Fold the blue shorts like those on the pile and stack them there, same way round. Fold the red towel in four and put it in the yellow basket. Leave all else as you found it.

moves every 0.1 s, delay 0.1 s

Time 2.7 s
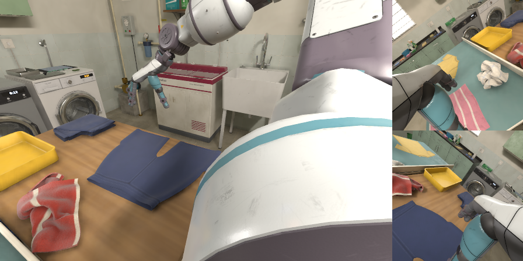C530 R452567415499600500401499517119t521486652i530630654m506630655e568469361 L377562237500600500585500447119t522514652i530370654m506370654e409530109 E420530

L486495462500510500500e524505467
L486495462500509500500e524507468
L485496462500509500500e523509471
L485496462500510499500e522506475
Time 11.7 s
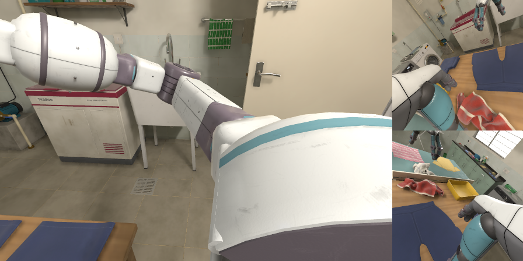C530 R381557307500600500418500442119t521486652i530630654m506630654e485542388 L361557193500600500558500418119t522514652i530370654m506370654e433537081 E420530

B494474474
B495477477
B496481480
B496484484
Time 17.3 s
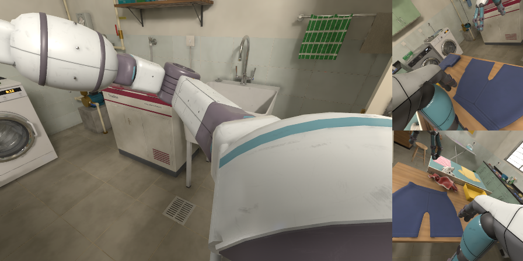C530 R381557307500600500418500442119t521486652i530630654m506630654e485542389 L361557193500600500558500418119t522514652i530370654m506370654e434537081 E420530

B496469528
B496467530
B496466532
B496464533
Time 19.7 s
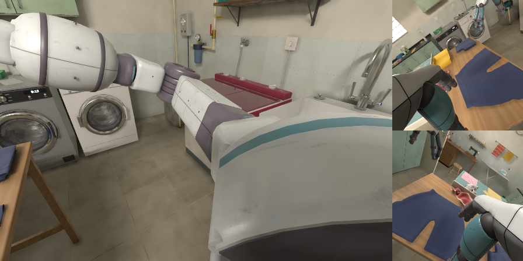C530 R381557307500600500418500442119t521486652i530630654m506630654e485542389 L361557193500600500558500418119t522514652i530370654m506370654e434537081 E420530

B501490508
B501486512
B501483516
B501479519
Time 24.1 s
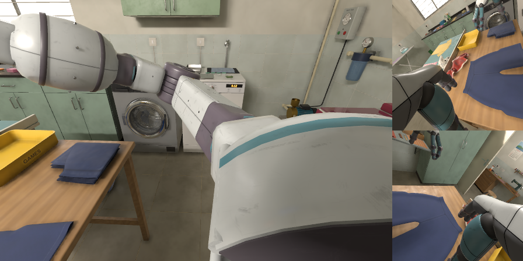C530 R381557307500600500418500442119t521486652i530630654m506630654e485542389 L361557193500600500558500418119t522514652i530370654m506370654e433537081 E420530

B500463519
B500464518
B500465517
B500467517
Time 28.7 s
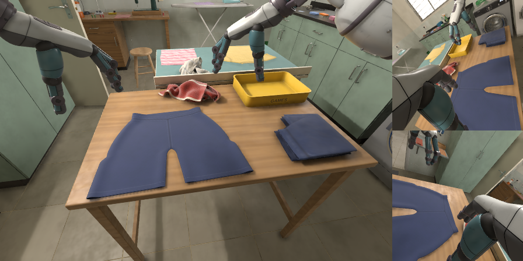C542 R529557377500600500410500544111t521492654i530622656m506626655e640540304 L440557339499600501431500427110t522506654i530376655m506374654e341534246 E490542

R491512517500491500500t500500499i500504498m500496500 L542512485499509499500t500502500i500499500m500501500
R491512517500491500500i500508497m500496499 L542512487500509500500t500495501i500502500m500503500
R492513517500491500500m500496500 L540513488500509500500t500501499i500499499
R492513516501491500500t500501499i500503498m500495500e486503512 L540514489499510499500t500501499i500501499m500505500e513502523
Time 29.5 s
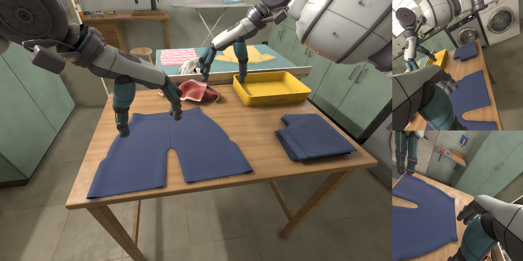C542 R521569391500600500401500516095t521503654i529620656m506616654e625546317 L478569329499600500413499450100t522503654i530382655m506383655e354537270 E490542

R492515513501492500500t500500499i500500498m500496500 L538515498500508499500t500497500i500503500m500505500e521505527
R492515512501493500500t500497499i500499498m500496500 L538515499500508499500t500496500i500503500m500505500e522507527
R493516512500494499500i500493499 L538517500500507499500i500503500e525509528
R492518512500495499500t500504500i500491500m500495500 L538518501500505500500t500496500i500503500m500505500e525508527
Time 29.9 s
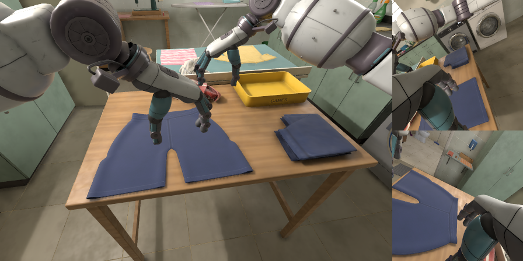C542 R518575396500600500400500506090t521504653i529618655m506612654e620548320 L493575328500600500408500460092t522499654i530386655m506388655e362539280 E490542

R491519512500495500500i500495500 L538518503501505500500t500498500i500503500e526509526
R491519510501495500500t500504500i500494500m500496500 L538519503501505499500t500497500i500503500m500504500e529510525
R492521509501495500500t500504500i500495500m500497500 L538521503500505499500t500495500i500503500m500503500e529512524
R491521509500495500500i500494500m500496500 L538521504500505500500t500492500i500503500m500504500e531512524
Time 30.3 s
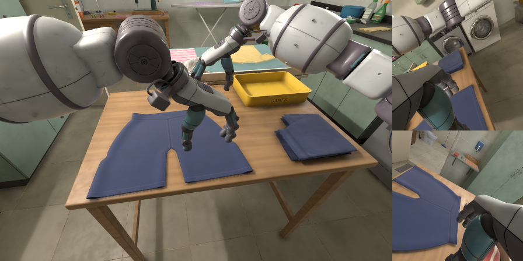C542 R514584402500600500400500497078t521509653i529609654m506607654e612553324 L511585330500600500405500468083t522495654i530390655m506393655e377544294 E490542

R491523509500495500500t500504500i500494500m500496500 L538522505500505500500t500492500i500504500m500504500e533513523
R490523509501495500500t500505500m500498500 L538523507501505499500t500498500i500505500m500505500e534513521
R490524508501495500500t501516499i500489500m500494499 L538523508501505499500t500499500e533514519
R490523507500495500500t500501500i501498500m500497500 L537523508500505499500t500499500i500504500m500504500e535513518
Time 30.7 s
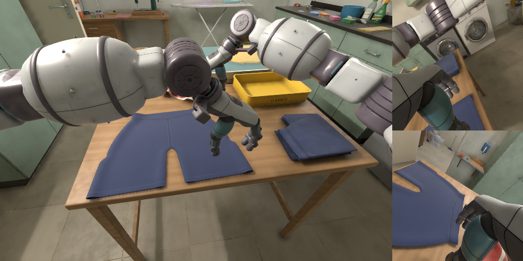C542 R510593405500600500400500490069t521513653i529603654m506603654e607556326 L526593332500600500403499474072t522489654i530394655m506398655e388547302 E490542

R492522507500495500500t500501500i501497500m500496500 L534522509500505499500i500504500
R492520506500496500500t500501500i500498500m500499500 L529520509501504500500t499498500i500504500m500503500
R494515504501497500500t500501500i500499500m500498500 L521515507501503500500i500504500
R496508501501498500500i500499500 L513509504501502499500t500497500i500504500
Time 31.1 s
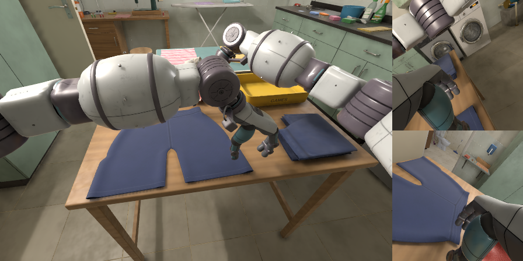C542 R506603408500600499401500484060t522518653i530598654m506599654e600560329 L540602336499600499402499481067t521487654i530399655m506401655e402553309 E490542

R499503500 L506504502
hold
Lt500498499i500502499m500501499
Lt500493499i500505499m500503499
Lt500500499i500499500m500499500
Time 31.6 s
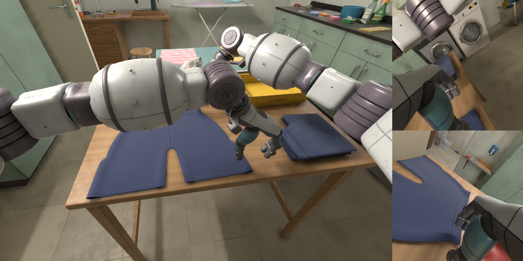C542 R506604408500600500402500483059t522518653i530598654m506598654e598561329 L543604337500600500402500482062t522484654i530402655m506402655e406555310 E490542

R500502500 L500502500t500499500
R500505500 L500505500t500501500
R501510499 L500509500i500499500
R501513499 L500512500
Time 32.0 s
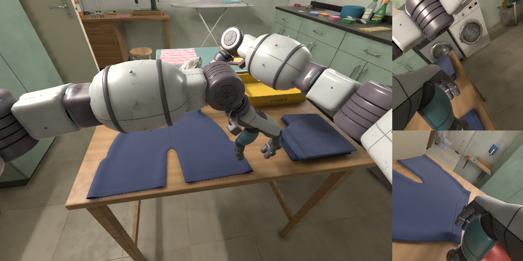C542 R506605408500600500402500483059t522518653i530598654m506598654e598562329 L543605337500600500402500482060t521482653i530402655m506402655e406556310 E490542

R501514499e501503499 L500514501
R501513499 L500514501
R501510499 L500510500
R500507498 L500507500
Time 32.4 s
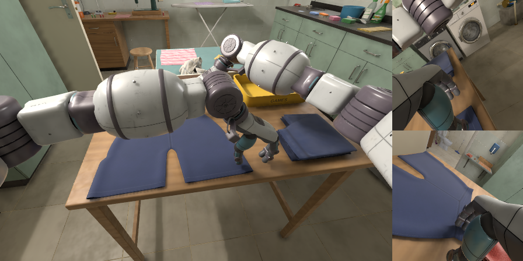C542 R506611408500600500402500483059t522518653i530598654m506598654e599564328 L543611337500600500402500482060t521482653i530402655m506401655e406559310 E490542

R500503499
hold
hold
hold
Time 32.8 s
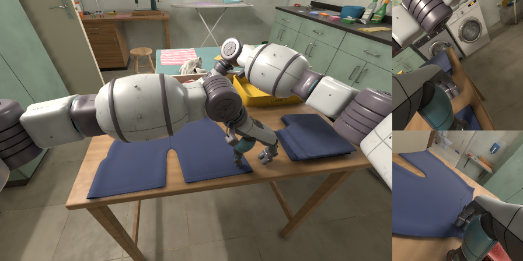C542 R506613407500600500402500483059t522518653i530598654m506598654e599565328 L543613337500600500402500482060t521482653i530402655m506401655e406561309 E490542

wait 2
Rm499501501 L500501500
R500502500 L500502500
L500503500
Ri500501500 L500503500
R500503501 L500503500
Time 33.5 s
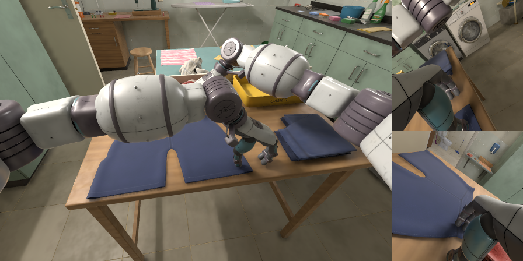C542 R506613407499600500402499483059t522518653i530598654m505598655e599565328 L543614337500600500402500482060t521482653i530402655m506401655e406561309 E490542

Rm500501500 L500503500
R500503500 L500503501
Ri499500500 L500503501
L500503500
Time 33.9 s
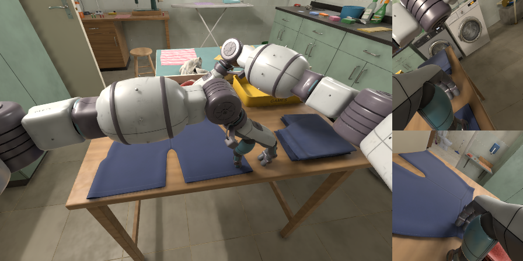C542 R506613407499600500402499483059t522518653i530598654m505598654e599565328 L543615337500600500402500482060t522482653i530402655m506401655e406562309 E490542

L500503500
hold
Ri500500501m501502501
hold
Lt500500501
Ri501501500
R500504501499500500500 Li501500500
R501505501499500502500 L500504500t500501500
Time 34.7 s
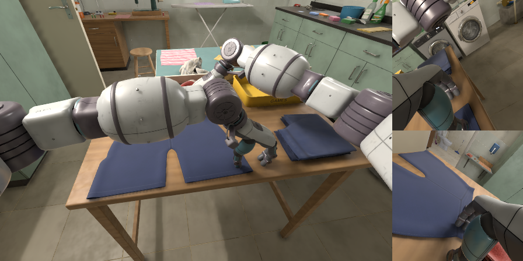C542 R506613408499600500402499483059t522518653i530598655m506599655e599565328 L543615337500600500402500482060t521482654i530402655m506401655e406562310 E490542

R501506500499500504500
R501506500499500505500
R501506501499500504500t500499500 Lt500501500i499500500
R501506501499500503500m500499500
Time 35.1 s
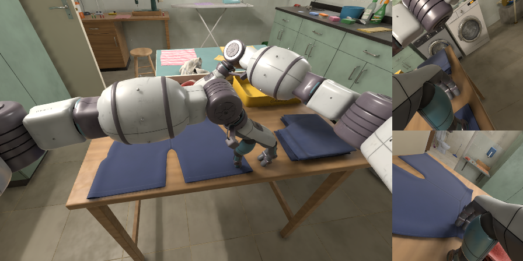C542 R506613408494600499402494483060t521518653i530599655m506599655e600567328 L543615337500600500402500482060t521482653i530402655m506401655e406562310 E490542

R500506501i500500499
R500505501
hold
Lt501501500
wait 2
R500505500500500500500
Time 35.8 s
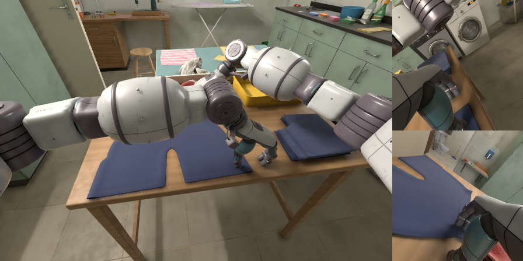C542 R506613408492600499402492483060t521518653i530599654m506599655e600568327 L543615337500600500402500482060t521482653i530402655m506401655e406562310 E490542

R499505500500500498500 L500504501
R499505501500499497500t500498501 L500504501500500500500
R499505501500499496500 Lt501501500
R500504501500500497500m500500499
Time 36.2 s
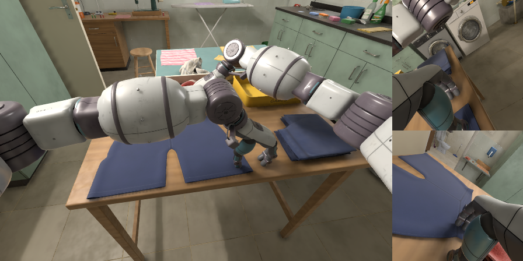C542 R506613408496600499402496482060t521518653i530599654m506599655e600567328 L543615337499600500402500482060t521482653i530402655m506401655e407562310 E490542

Li501500500
R500504500t500503499i500497500m500498500 L499504501t501500500
Rt500507499i500496500 L498503500t500494500i500504500m500502500
R499503500t501516498i499491500m500495500 Lt500485498i499509499m500505499
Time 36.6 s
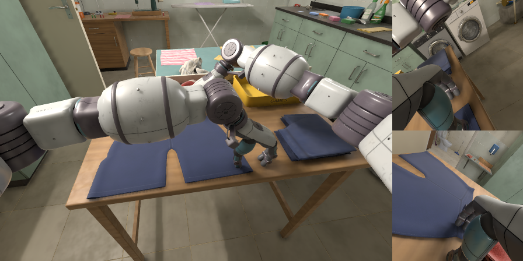C542 R506613407498600500402498483061t521517654i530598654m506598654e599566328 L543615337500600500402500482060t522482653i530402655m506401655e406562310 E490542

R499503501t502527495i499483498m500491499 L498503500t502474496i499517498m500509498
R499503501t502526494i499482497m500489498 L498503500t502473495i500517497m500510498
R499503500t502524494i500482496m500488498 L498503500t503474493i500518496m500512498
R499503500t499487504i501505502m500502502 L498502500t501487497i500510498m500509499
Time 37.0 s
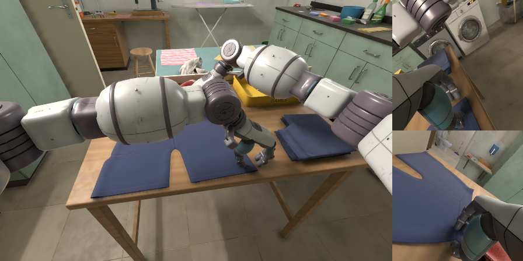C542 R505613407498600499402498482025t523541650i529583653m506589653e599566328 L542615337500600500402500482028t522461650i529417653m506410653e406562309 E490542

R498502500m500503503 L498502500t500499500i500503500m500506500
R498502500t498488504i500506502m500503502 L498502500t499509504i500496502m500502501
R498504500t499494501i500503501m500500501 L498502500t499512505i500495503m500500502
R498505501t499500501i500499501m500499501 L497503500t499509503m500500501
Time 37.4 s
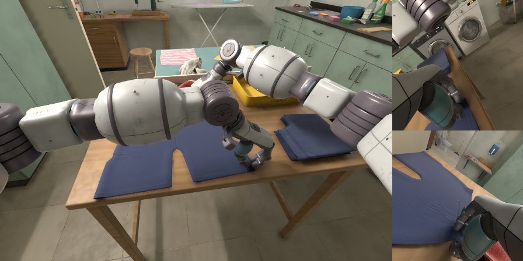C542 R505613407498600499402498482032t522533653i530585654m506587654e598566328 L541616337500600500402500482010t523452648i529425651m506418652e405562309 E490542

R497504501t500502500i500502501m500502501 Lt499507503m500501501
R497504500500500500500t500511498i500497499m500499500 L497505501t500501501i500502500m500503500
R500502501t501523494i500489497m500495499 L500501501t499509503i501497502m500501501
Rt503531490i500483495m500492498 L500501501500500500500t499511503i501496502
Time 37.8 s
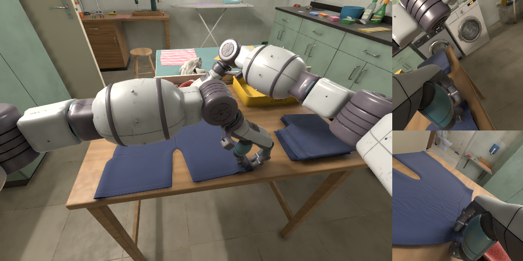C542 R504613407499600500402499483029t522534653i530583654m506585654e598566329 L540615337500600500402500482016t522457651i529422653m506419654e404562309 E490542

Rm500492498 Lt499513503
Rt502514495i499490497m500494499 Lt499510502i500498500
R500500501t501508497i499492497m500495499 Lt500509502
Rt498478507i500509503m500503503 Li500501499
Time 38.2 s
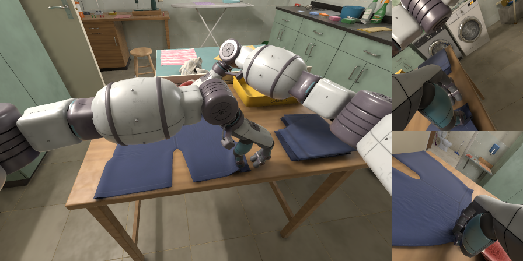C542 R504613407498600500402498482000t523558646i530571651m506577652e598566328 L541614337500600500402500482025t521465653i530418655m506419655e404562309 E490542

Rt499476507i501510504m500506504
Ri501509503
Rt500491502i500507502m499506502 Lt500503500
hold
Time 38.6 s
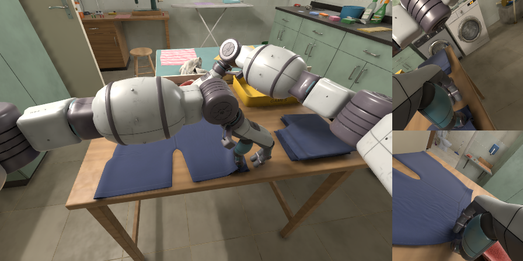C542 R504613407498600500402498483021t522537653i530579654m506579654e598566328 L541614337500600500402500482028t521468654i530419654m506419655e404562309 E490542

Ri500504501 Lt501502500
Lt501501500
Ri500503500
Lt501500500
Ri500502500
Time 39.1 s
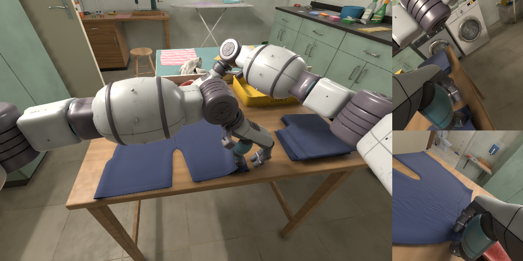C542 R504613407498600500402498482026t522535653i530582655m505582655e598566328 L541614337500600500402500482027t521467653i530419654m506419655e404562309 E490542

Lt501500500
Rm500501501 Lt501499500
Ri500499500
Rt500502500m500499500 Lt501498500m500502500
Rt500506500i500495500m500495500 Lt501495500i500504500m500505500
Ri500494500m500495500 Lt500494500
Rt500505500i500494500m500495500 Lm500505500
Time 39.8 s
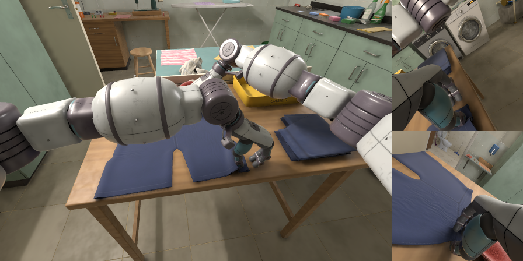C542 R504613407498600500402498482018t522540654i530579655m505578655e598566328 L540614337500600500402500482021t521464653i530422654m506423655e404562309 E490542

Rt500505500i500494500m500495500 Lt500494500i500504500m500505500
Rt499505500i500494500m500495500 L501503501t500494500i500504500m500505500
Rt499505500i500494500m500495500 Lt501494500i500504500m499505500
R500503500t500505500i500494500m500495500 Lt501494500i500504500m499505500
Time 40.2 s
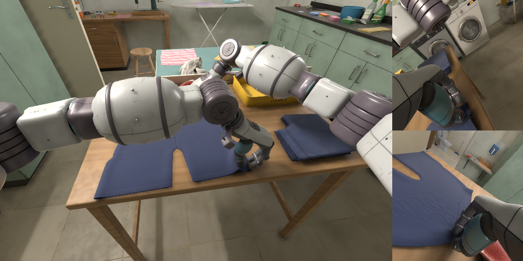C542 R504613407498600500402498482008t521544654i530573655m505573654e598566329 L541614337500600500402500482012t521459654i530426654m506428655e404562309 E490542

Rt500505500i500493500m500495500 Lt501494500i500504501m500505500
R501504501t500506499i500493499m500495500 Lt500494499i500504500m500506499
Rt500506499i500492499m500495500 Lt500493500i500506500m500506500
Rt500507500m500495500 Lt500494500i500507500m500505500
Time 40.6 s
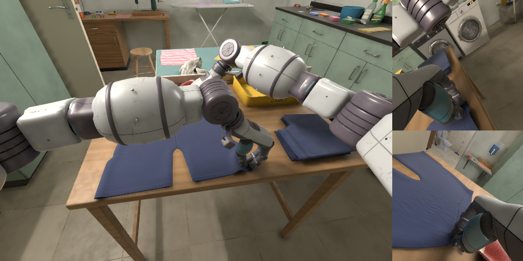C542 R504613407498600500402498482000t521548654i530566655m505568655e598566329 L541614337500600500402500482001t521454654i530431655m506434654e404562309 E490542

Rm501500500 Lt501494500m500504500
Rt500508498i500493498m501497499 L500503501t501492499i500507498
Rt502523491i499484494m501491496 Lt502485495i499511496m501505498
Rt504535484i498476489m501486494 Lt503472489i498518492m501510495
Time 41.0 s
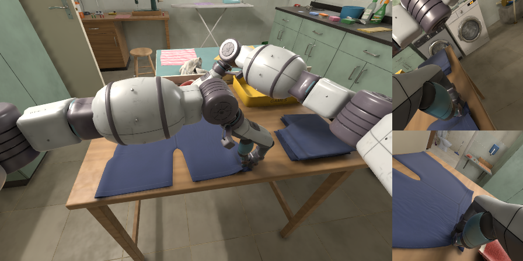C542 R504613407498600500402498482000t521551655i530563655m506566655e598566329 L541614337500600501402500482000t521450654i530437655m505438655e404562309 E490542

Rt505539481i498474487m501486493 Lt505462481i498524488m501513492
Lm501512493
hold
R500503500 Lm503510495
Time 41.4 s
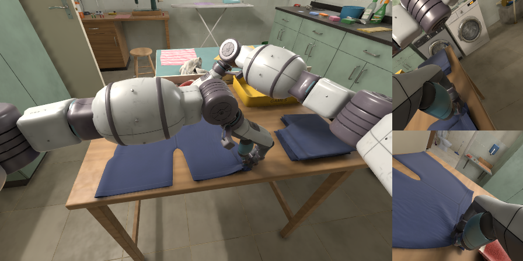C542 R504613407498600500402498482000t520551654i530561654m507565655e598566328 L541615337500600501402500482000t519446653i530437655m504441653e404562309 E490542

L500503500t507466483
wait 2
R500502501 L500501500
R500501500 L499498500
R500498500500500499500 L499494500
R499495500 L499489500
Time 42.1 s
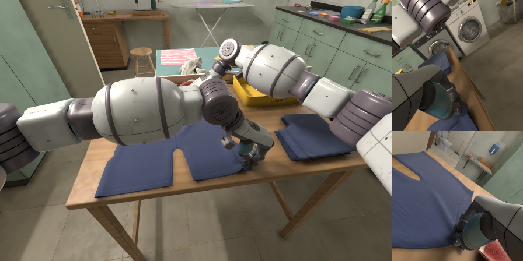C542 R504613407498600500402498482000t520551654i530561654m507565655e598566328 L541614337500600500402500482000t519446653i530437655m504442653e404562308 E490542

R498492500 L498486499
R498491500500500499500 L497485499
R498490499 L497485499
R498491499 L497485500499500500500
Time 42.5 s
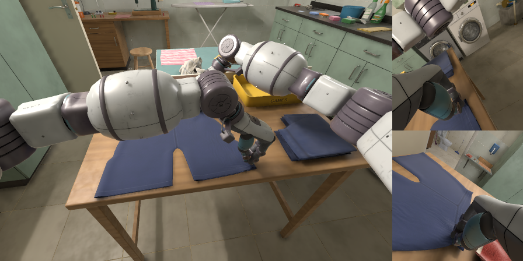C542 R504610407500600500402500483000t520551654i530561654m507565655e597565329 L540609336500600500402500482000t519446653i530437655m504442653e403559308 E490542

R498491500 L496485500t502503501i500499500m502493501
R497492500 L495486499e496488500
R496492500 L494486499
R496492499 L494486499t502497499i500503498m501499500
